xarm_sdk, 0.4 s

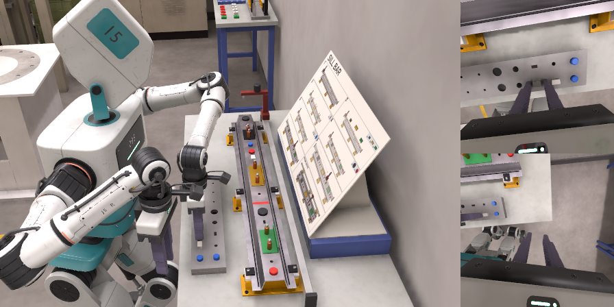R 352 -372 214, 0 0 -100, 0 -100 0, 31. L 349 -80 41, -1 0 -100, 24 -97 0, 34. Base. Camera 648 -1070 982, -16 82 -55, 98 18 -3
right.set_servo_cartesian([352.1, -371.9, 213.6, 179.9, 0.0, 0.3])
right.set_gripper_position(203)
left.set_servo_cartesian([349.4, -80.0, 41.3, -179.9, 0.3, 14.0])
left.set_gripper_position(225)
base.move(0.0, 0.0, 0.0)

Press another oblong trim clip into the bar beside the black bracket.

right.set_servo_cartesian([352.0, -371.8, 213.6, 180.0, 0.0, 0.3])
left.set_servo_cartesian([349.9, -79.5, 39.3, -180.1, 0.2, 13.9])
left.set_gripper_position(0)
base.move(-0.1, 0.0, 0.0)
